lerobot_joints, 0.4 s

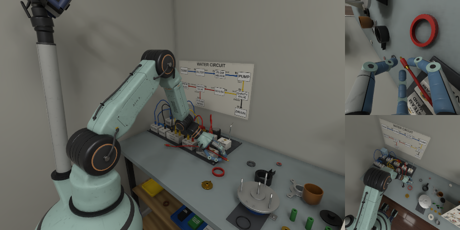R joints -9 41 109 -86 51 4, 516 -105 56, 30 -73 -62, 30 69 -66, 24, tips 0 -20 147, 18 10 147, -17 10 147. Torso joints 274. Base. Camera -153 -513 590, 61 70 -38, 74 -67 -5
{"j1.pos": -9.3, "j2.pos": 41.1, "j3.pos": 108.9, "j4.pos": -85.7, "j5.pos": 51.3, "j6.pos": 4.0, "grip.pos": 17, "thumb_x.pos": 0.0, "thumb_y.pos": -20.1, "thumb_z.pos": 146.6, "index_x.pos": 17.5, "index_y.pos": 10.3, "index_z.pos": 146.6, "middle_x.pos": -17.5, "middle_y.pos": 10.2, "middle_z.pos": 146.6, "t1.pos": 274.4, "forward.pos": 0.0, "left.pos": 0.0, "turn_left.pos": 0.0}

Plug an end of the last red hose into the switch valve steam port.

{"j1.pos": -9.4, "j2.pos": 41.7, "j3.pos": 108.3, "j4.pos": -85.5, "j5.pos": 51.4, "j6.pos": 4.0, "grip.pos": 17, "thumb_x.pos": 0.0, "thumb_y.pos": -20.6, "thumb_z.pos": 146.7, "index_x.pos": 17.5, "index_y.pos": 10.4, "index_z.pos": 146.6, "middle_x.pos": -17.5, "middle_y.pos": 10.3, "middle_z.pos": 146.5, "t1.pos": 274.4, "forward.pos": 0.0, "left.pos": 0.0, "turn_left.pos": 0.0}
